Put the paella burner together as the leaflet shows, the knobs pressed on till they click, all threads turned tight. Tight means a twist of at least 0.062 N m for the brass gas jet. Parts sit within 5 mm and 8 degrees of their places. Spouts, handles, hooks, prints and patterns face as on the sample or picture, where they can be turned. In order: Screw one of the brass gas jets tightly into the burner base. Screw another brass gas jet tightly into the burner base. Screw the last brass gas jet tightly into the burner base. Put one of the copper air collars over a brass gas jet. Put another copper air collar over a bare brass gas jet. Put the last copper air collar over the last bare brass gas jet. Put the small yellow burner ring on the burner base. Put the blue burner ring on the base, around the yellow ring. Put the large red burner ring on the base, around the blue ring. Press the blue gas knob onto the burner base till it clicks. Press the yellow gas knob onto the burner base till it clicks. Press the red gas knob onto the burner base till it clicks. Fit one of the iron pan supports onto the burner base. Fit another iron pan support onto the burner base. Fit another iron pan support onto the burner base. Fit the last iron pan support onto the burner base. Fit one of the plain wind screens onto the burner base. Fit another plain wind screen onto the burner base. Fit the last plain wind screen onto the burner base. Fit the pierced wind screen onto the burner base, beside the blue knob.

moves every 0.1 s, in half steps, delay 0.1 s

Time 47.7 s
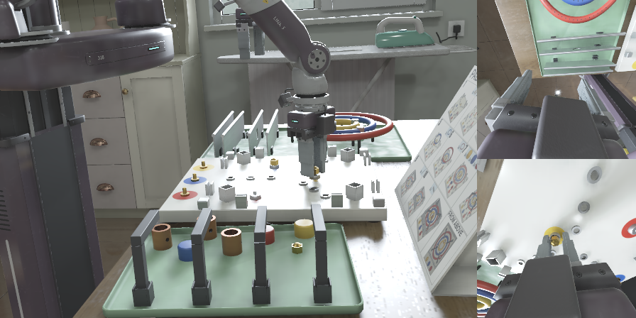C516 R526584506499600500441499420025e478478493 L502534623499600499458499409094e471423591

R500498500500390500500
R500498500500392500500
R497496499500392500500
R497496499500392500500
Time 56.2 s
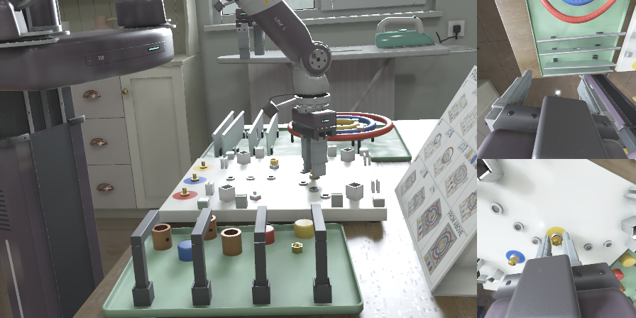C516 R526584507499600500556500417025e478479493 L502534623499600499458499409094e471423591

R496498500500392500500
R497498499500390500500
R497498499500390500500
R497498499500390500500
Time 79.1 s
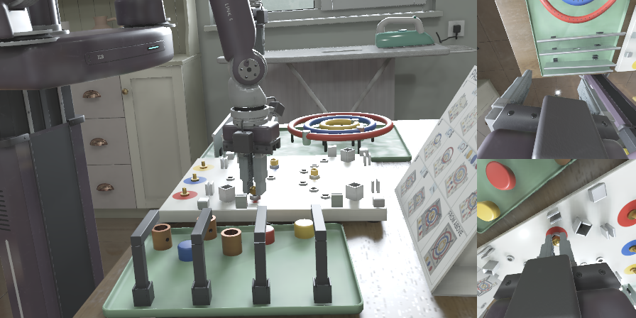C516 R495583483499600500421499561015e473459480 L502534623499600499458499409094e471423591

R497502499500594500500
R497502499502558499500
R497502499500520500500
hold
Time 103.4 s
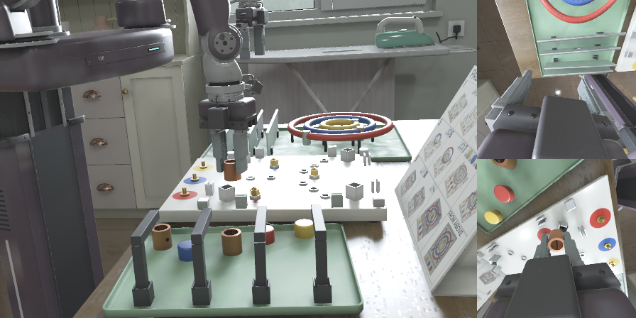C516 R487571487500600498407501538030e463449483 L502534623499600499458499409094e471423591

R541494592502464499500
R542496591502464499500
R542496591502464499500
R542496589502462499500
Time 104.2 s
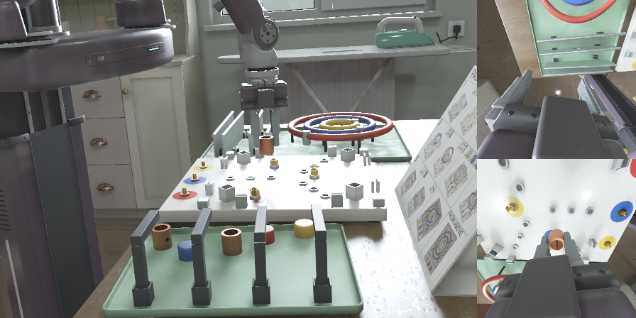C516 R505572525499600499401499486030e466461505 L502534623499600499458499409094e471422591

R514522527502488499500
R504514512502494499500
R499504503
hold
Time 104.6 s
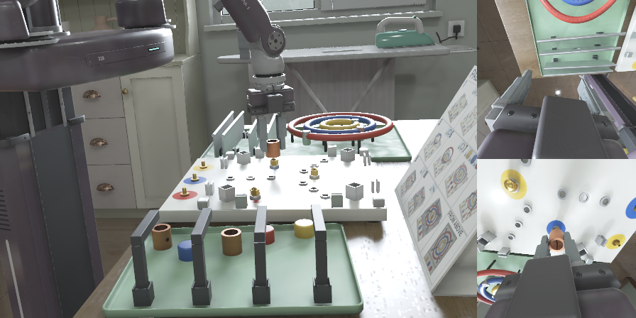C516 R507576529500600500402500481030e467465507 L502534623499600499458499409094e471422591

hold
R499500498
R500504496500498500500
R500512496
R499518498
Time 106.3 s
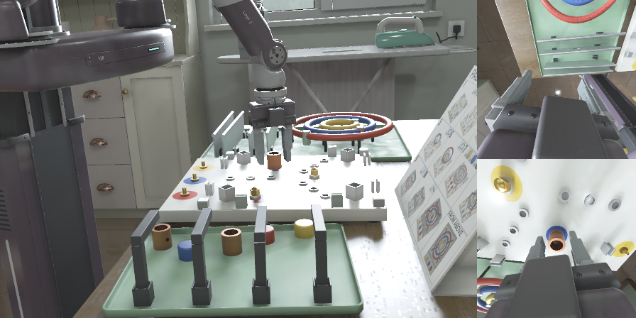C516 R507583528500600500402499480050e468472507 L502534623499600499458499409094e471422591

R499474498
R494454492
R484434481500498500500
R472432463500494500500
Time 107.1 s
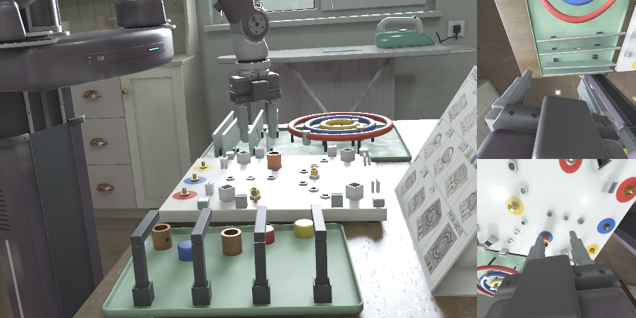C516 R496566512501600500404501472050e462449497 L501534623499600499458499409094e471423591

R439514412498488501500
R439516412498488501500
R439516412498486501500
R439514412498486501500
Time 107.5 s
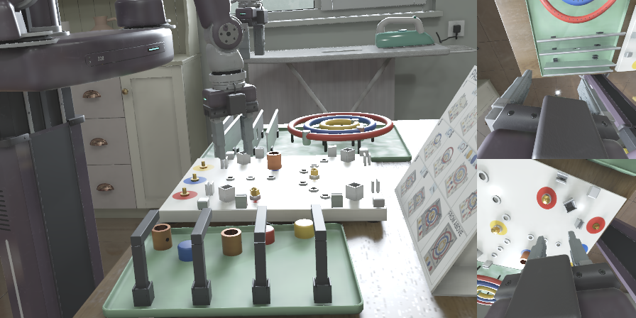C516 R483569493501600500407501463046e460446487 L502534623499600499458499409094e471423591

R439514412498488501500
R436516411498488501500
R439516412498488501500
R440516414498488501500
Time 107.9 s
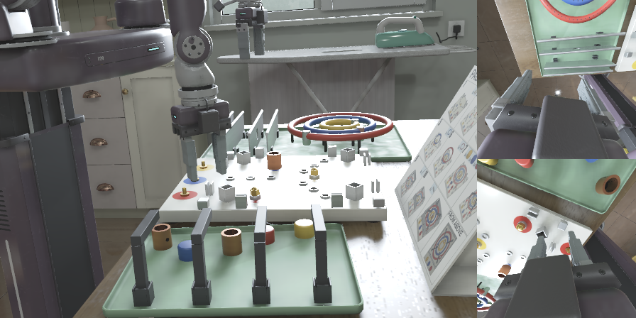C516 R470573474501600500411501454046e460446474 L502534623499600499458499409094e471423591

R441516411500488500500
R442516415498488501500
R448520421499488503500
R458522436499492503500
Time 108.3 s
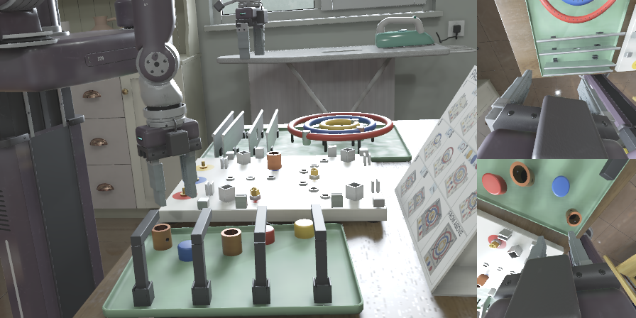C516 R458577457501600501416501446046e451450458 L501534623499600499458499409094e471423591

R473522457498496501500
R485516476
R493506490498498501500
hold
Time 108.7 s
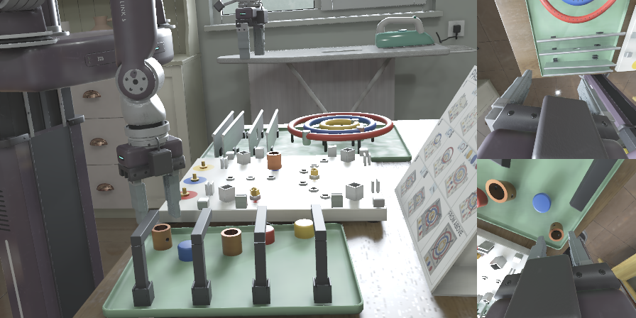C516 R454581451500600501417500444046e447454453 L502534623499600499458499409094e471423591

hold
hold
R501516497
R503530496498500501500
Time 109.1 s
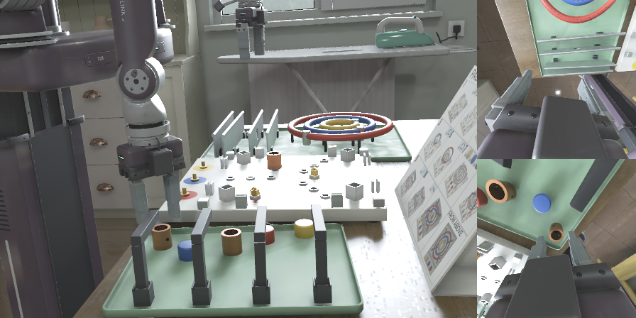C516 R454582451500600500417500444046e447455453 L501534623499600499458499409094e471423591

R503534496
R499532498
R497520499
hold
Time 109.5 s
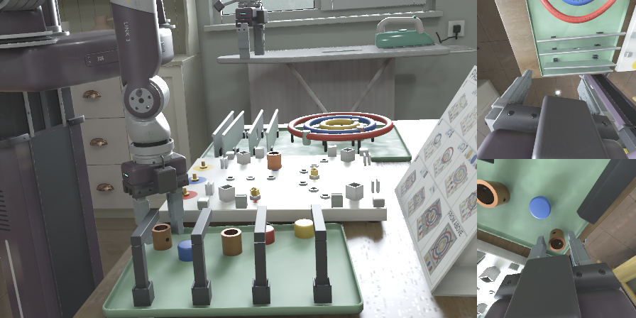C516 R455589450499600500417499444046e446462454 L502534623499600499458499409094e471423591

R499498498
hold
hold
R499500498500498500460
R499500498500498500460
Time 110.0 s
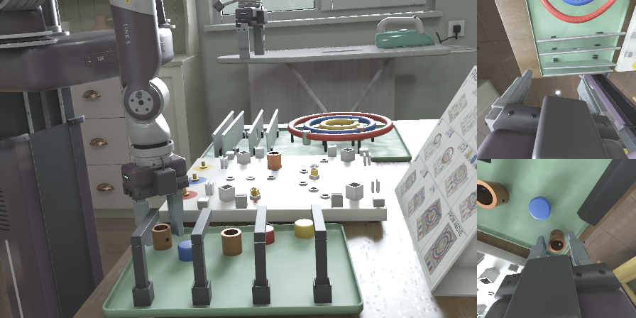C516 R455589450499600499417499444046e446462454 L502534623499600499458499409094e471423591

R497498499500500500460
R497498499500502500490
R500498500500500500490
R500500500500500500490
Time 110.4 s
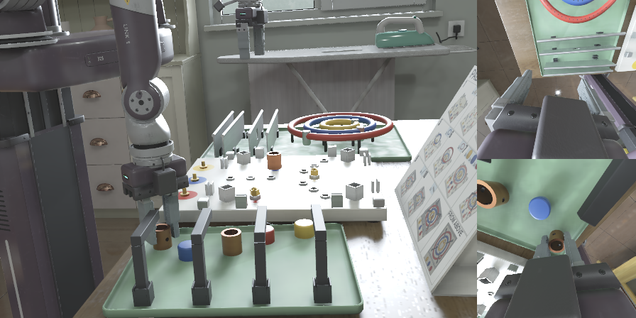C516 R455589450499600499417499444030e446462454 L502534623499600499458499409094e471423591

R497500499
hold
hold
hold
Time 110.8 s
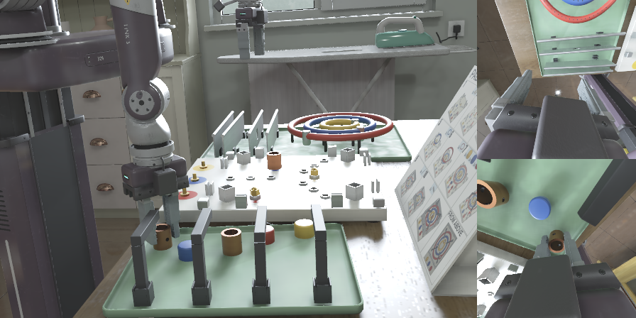C516 R455589450499600499417499444030e446462454 L502534623499600499458499409094e471423591

hold
R501482502500498500500
R507464505502496499500
R523448518502488499500
R540442533502480499500
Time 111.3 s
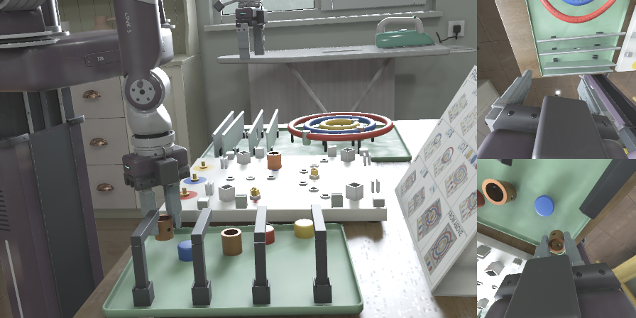C516 R457582452500600500420500440030e449455455 L501534623499600499458499409094e471423591

R559450548501472497500
R569464559500466500500
R572478562500462500500
R572486560502462499500
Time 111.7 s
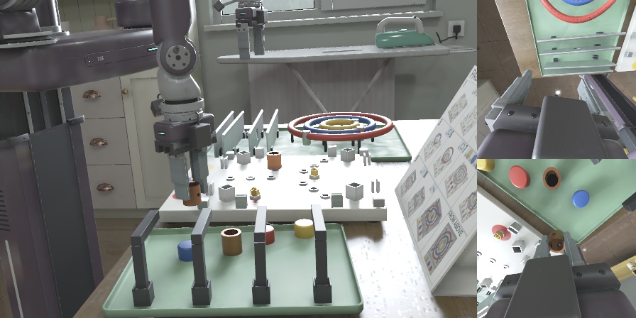C516 R472573464500600499436499423030e461447465 L502534623499600499458499409094e471423591

R553492545502472499500
R530498527502484499500
R521498518502488499500
R521496518502488499500
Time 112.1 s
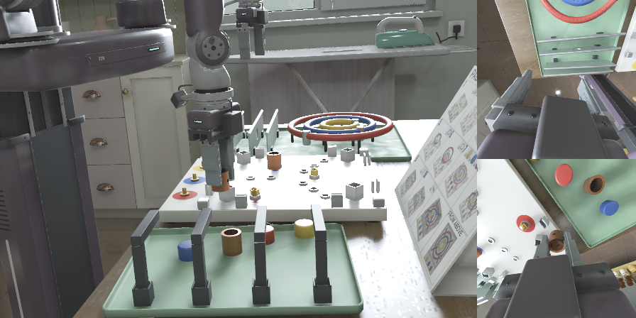C516 R481572471500600500449500414030e471445471 L502534623499600499458499409094e471423591

R521496518500488500500
R520498517500490500500
R526498525502486499500
R544500538502476499500
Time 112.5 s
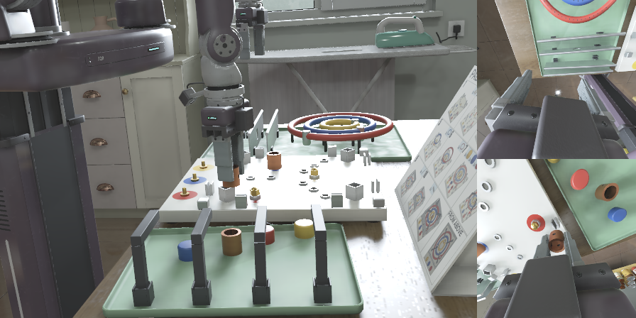C516 R486572476500600499457499410030e473446475 L502534623499600499458499409094e471423591

R549508542501474502500
R534516530501482502500
R517516516502492499500
R506508503501496497500
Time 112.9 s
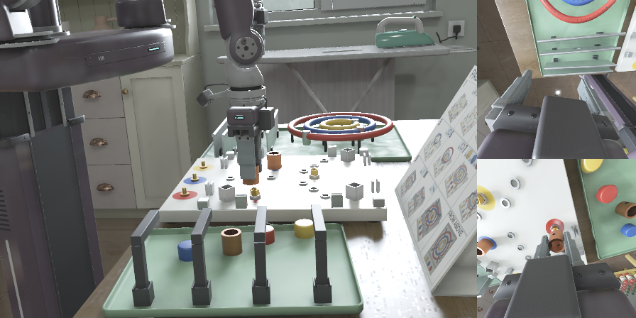C516 R495575483499600500470500404030e475450480 L502534623499600499458499409094e471423591

hold
hold
hold
R499502498
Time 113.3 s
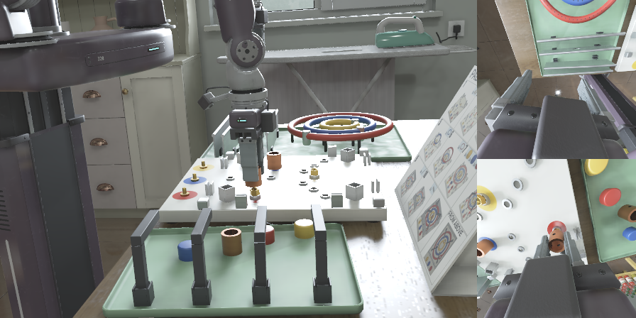C516 R495575483500600500471500404030e475451480 L502534623499600499458499409094e471423591

R501508497
R498514496
R497518499
R497520499
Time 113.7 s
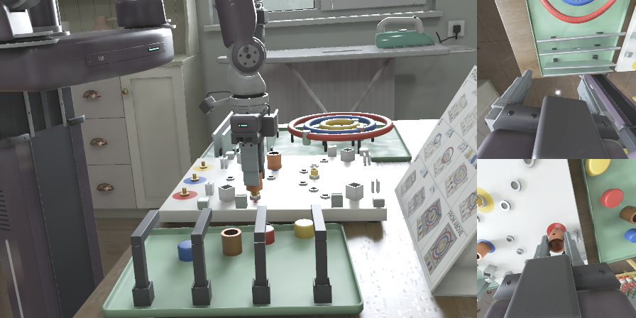C516 R495579482500600500471500404030e477454480 L502534623499600499458499409094e471423591

R497518499
R499512498
R497510499
hold
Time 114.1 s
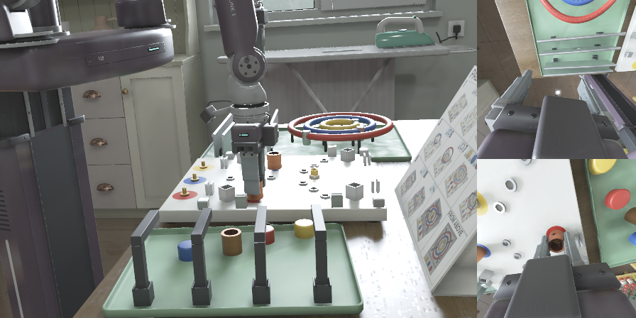C516 R495582482500600500471500404030e478457480 L502534623499600499458499409094e471423591

hold
hold
R497500499498500501515
hold
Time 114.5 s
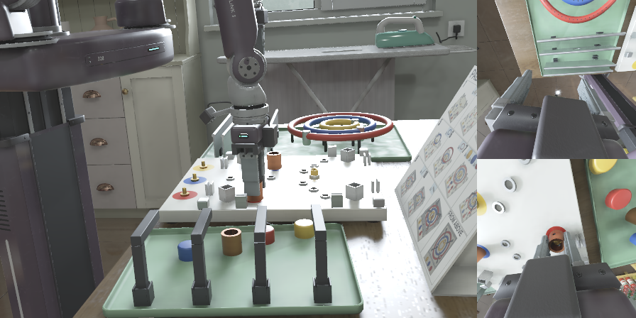C516 R495582482500600499471499404036e478457481 L502534623499600499458499409094e471423591

hold
hold
R500492500
R500478500
R496456497
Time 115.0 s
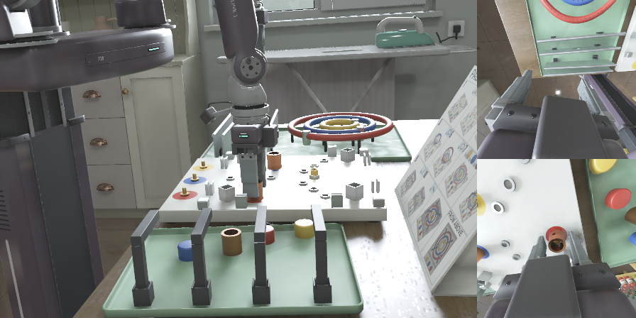C516 R495581482499600499471499404045e477456481 L502534623499600499458499409094e471423591

R494436492
R490438472502494499500
R481460438502484499500
R475486414502478499500
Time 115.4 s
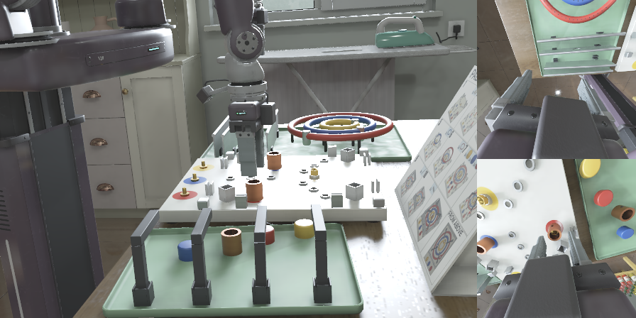C516 R494570478500600500475500403045e473445475 L502534623499600499458499409094e471423591

R472510406500476500500
R472524406498476501500
R472530406498478501500
R472530411498478501500
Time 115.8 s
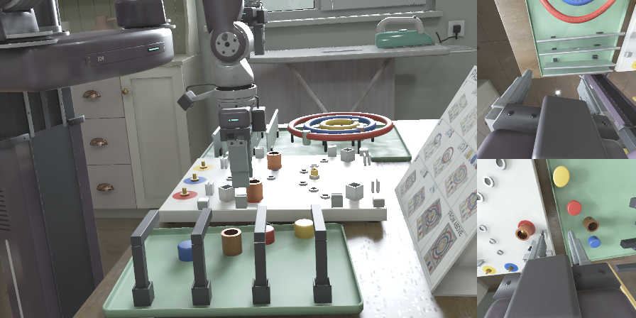C516 R488572458500600501492501400045e473447458 L502534623499600499458499409094e471423591

R475532421500480500500
R479532439500484500500
R487528457500490500500
R491520478
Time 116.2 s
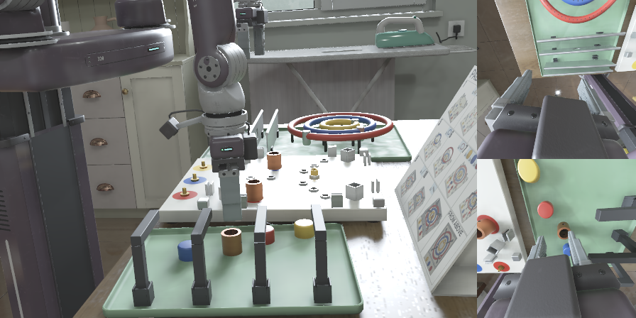C516 R484579443500600501506501400045e472454446 L502534623499600499458499409094e471423591

R494508492
hold
hold
R497500499
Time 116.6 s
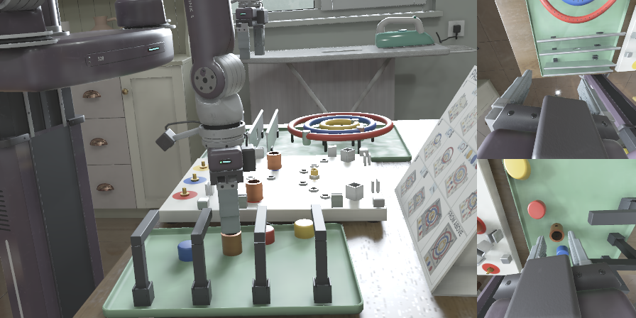C516 R484581442500600501506501400045e472455445 L502534623499600499458499409094e471423591

hold
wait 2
R497500499
hold
hold
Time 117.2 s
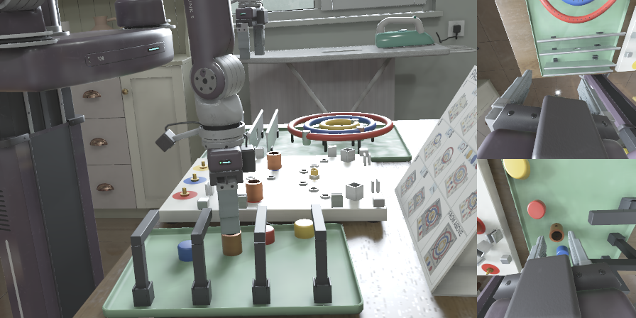C516 R484581442500600501506501400045e472455445 L502534623499600499458499409094e471423591

hold
R500512500498498501500
R500526500
R500532500
R499530498
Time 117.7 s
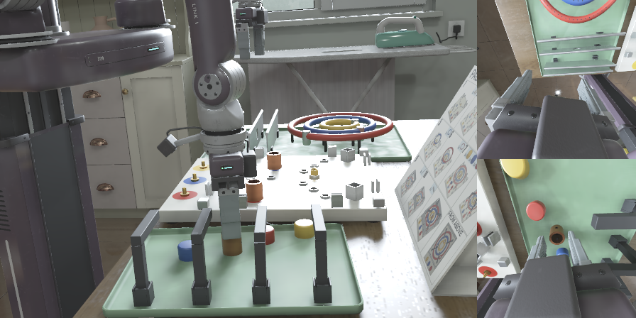C516 R484585442499600500507500400045e473460445 L502534623499600499458499409094e471423591

R497518499499498498500
hold
hold
hold
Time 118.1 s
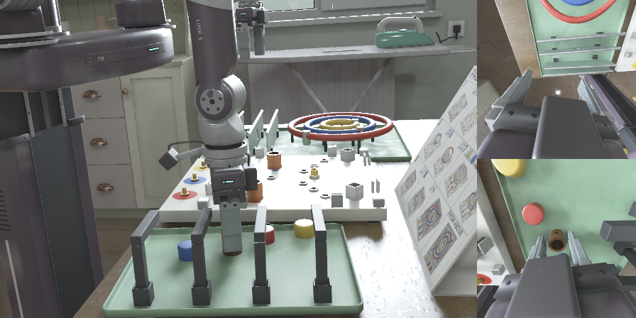C516 R484588442500600500508500400045e474462445 L502534623499600499458499409094e471423591

R499500498500500500460
R499500498500500500460
R497498499500500500460
R497498499
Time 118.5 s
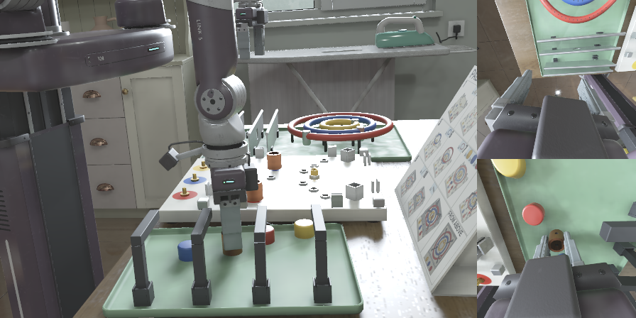C516 R484589442499600500508500400030e474462445 L502534623499600499458499409094e471423591

hold
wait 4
R497496499
hold
hold
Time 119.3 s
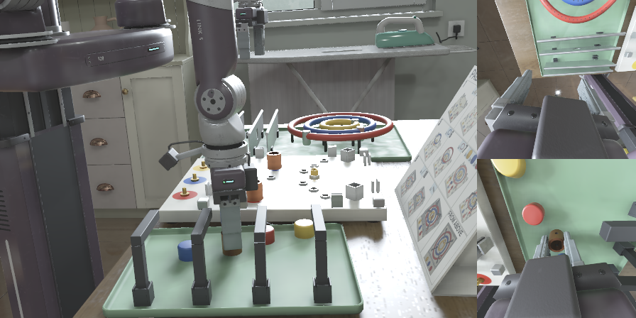C516 R484588442499600500508500400030e474462445 L502534623499600499458499409094e471423591

hold
R501482502
R503464505
R512446523
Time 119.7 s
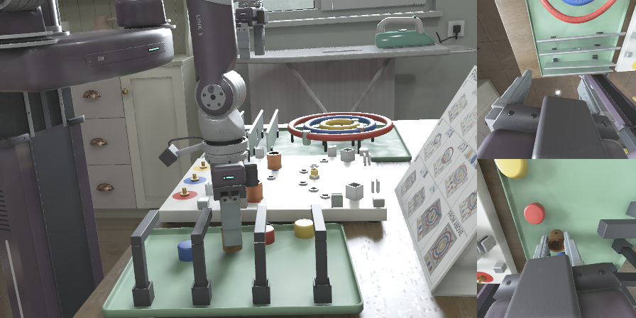C516 R485585442500600500508500400030e473458446 L502534623499600499458499409094e471423591

R524438542502502499500
R539446563
R550464580502502499500
R557480588
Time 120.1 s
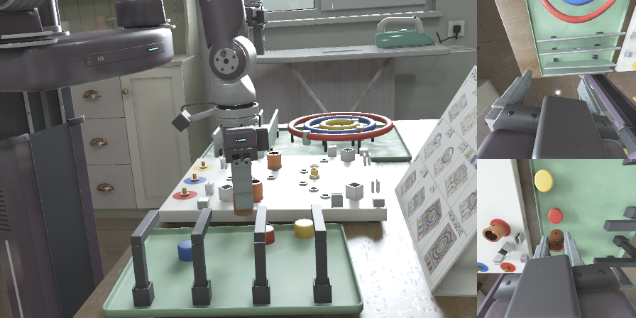C516 R493574455500600500507500400030e473450458 L502534623499600499458499409094e471423591

R558490589502502499500
R556492590502504499500
R555494589
R558494589
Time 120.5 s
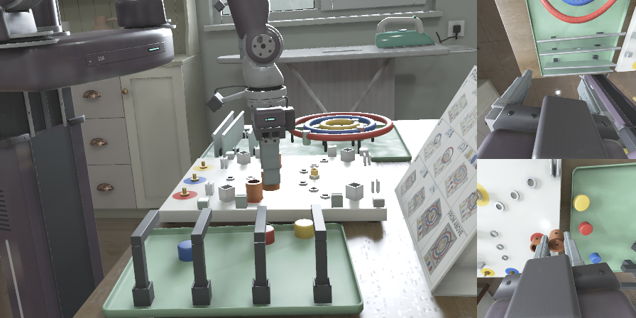C516 R505573474500600500505500400030e476452473 L502534623499600499458499409094e471423591

R559494591502502499500
R557494592
R556496590502502499500
R553500585502502499500
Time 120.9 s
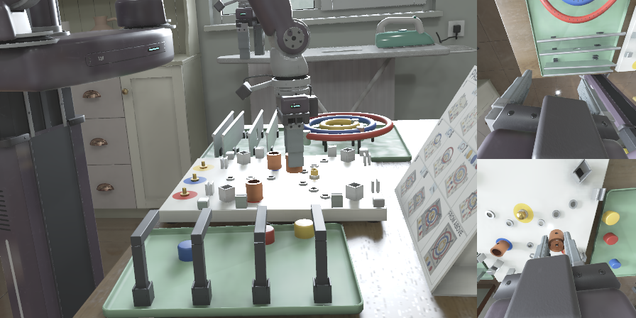C516 R518572494499600500504500400030e477458486 L502534623499600499458499409094e471423591

R548504574502502499500
R535512554500502500500
R519516533
R507510514
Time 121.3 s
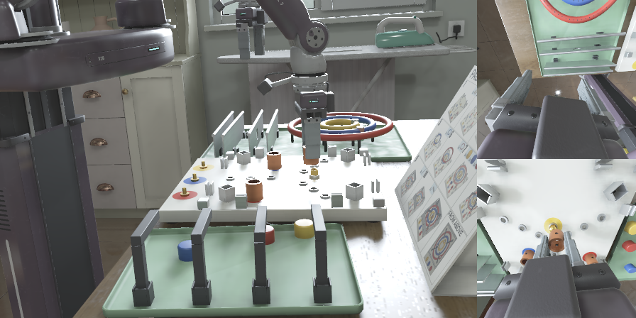C516 R526574506499600499502499400030e478468493 L502534623499600499458499409094e471422591

hold
hold
hold
R499502498
R501506497
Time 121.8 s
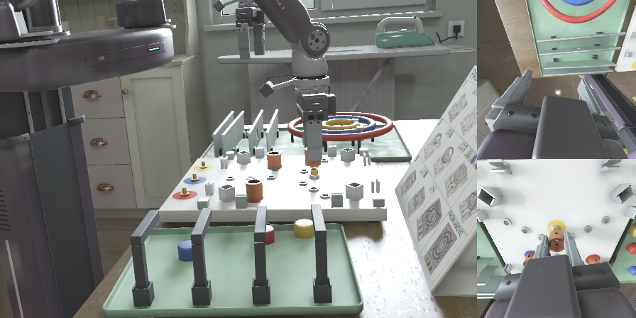C516 R526575507499600500502500400030e478470493 L502534623499600499458499409094e471422591

R501514497
R499520498
R497520499
R497518499
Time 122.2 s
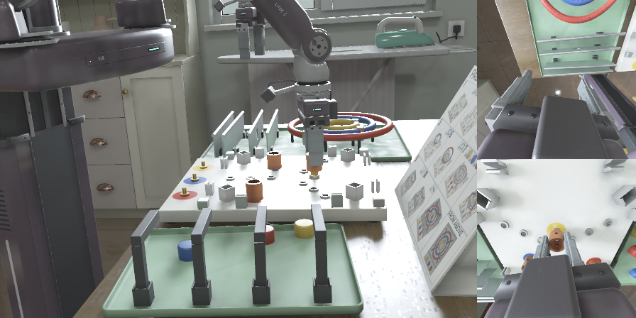C516 R527579506499600500502500400030e479474493 L502534623499600499458499409094e471422591

R498514501
R497512499
R497506499
hold
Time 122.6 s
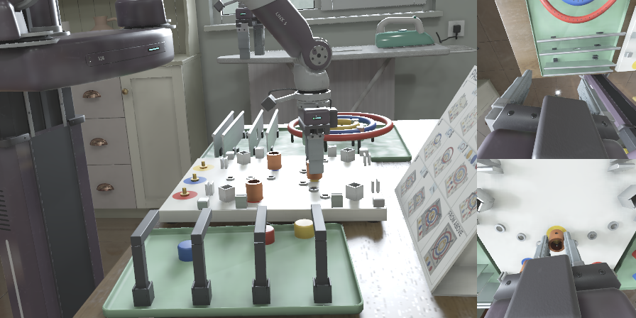C516 R527582507499600500502500400030e479476493 L502534623499600499458499409094e471422591

hold
R497500499500500500519 L511498494500498500500
R497496499 L526500489500496500500
R497484499 L547514482500494500500
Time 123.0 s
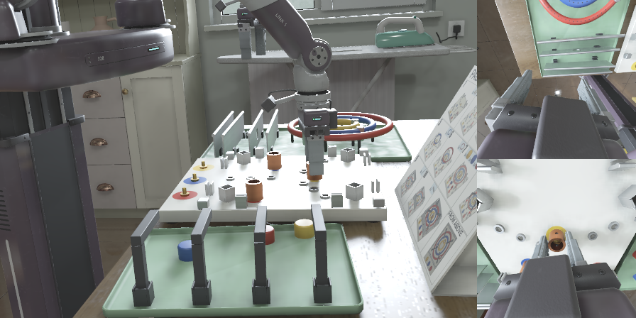C516 R526582507499600499502499400049e479476493 L505534622499600499459499409094e473423591

R497464495 L564530476499492498460
R490442485 L576544472499490498460
R482428473 L579550470501488497460
R471426452 L581552469501488497481
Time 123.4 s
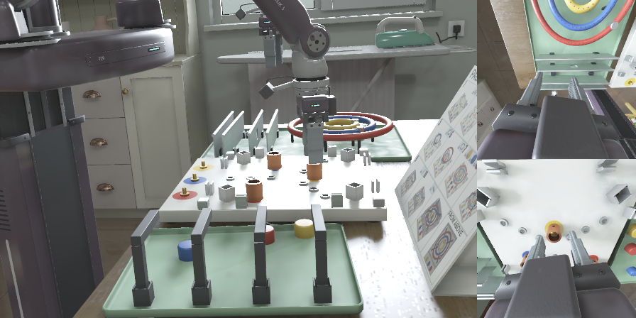C516 R525571504500600500502500400049e478464491 L521543617499600499466499406042e485432591

R461434433 L579552470501490497500
R452450421 L579554470501490497500
R447464415 L581556469499488498500
R448472412 L579556470499488498500
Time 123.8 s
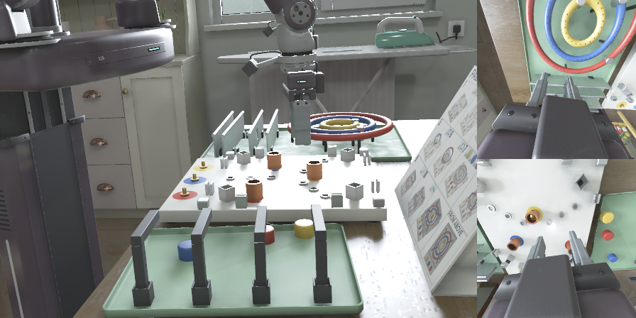C516 R516560488500600500502500400049e474447482 L538556611498600499474499403035e498445589

R446474409 L579556470501490497500
R443476408 L574556473500490496500
R445476407500500500500 L562552477500490496500
R444478410 L542542485501494497500
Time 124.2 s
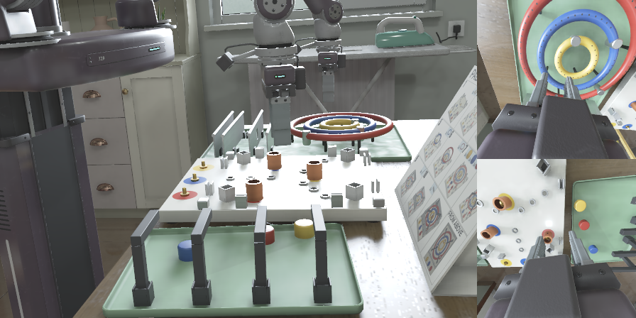C516 R505555468500600501502501400049e469438469 L554568605499600499482499402035e509462587

R444476410 L522532491
R444476410 L509516495
R445476407
R446478409
